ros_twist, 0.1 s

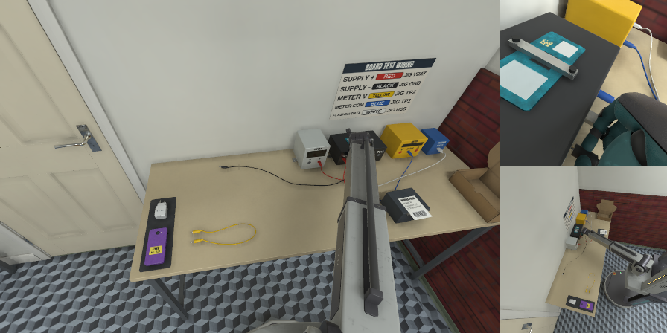R 853 -339 36, 25 20 -95, 19 -97 -16, 0, tips 17 37 104, 19 57 103, 7 33 70, -8 29 64, -17 31 56. Base. Head 0 46. Camera 33 170 849, 69 0 -72, 0 -100 0

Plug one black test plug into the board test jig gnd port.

twist: {linear: {x: 0.018, y: 0.002, z: -0.003}, angular: {x: 0.00, y: 0.00, z: 0.00}}
gripper: {position: 0.000}
thumb: {thumb_x: 0.000, thumb_y: 0.000, thumb_z: 0.000}
index: {index_x: 0.000, index_y: 0.000, index_z: 0.000}
middle: {middle_x: 0.000, middle_y: 0.000, middle_z: 0.000}
ring: {ring_x: 0.000, ring_y: 0.000, ring_z: 0.000}
little: {little_x: 0.000, little_y: 0.000, little_z: 0.000}
cmd_vel: {linear: {x: 0.000, y: 0.000}, angular: {z: 0.00}}
head: {pan: 0.00, tilt: 0.00}
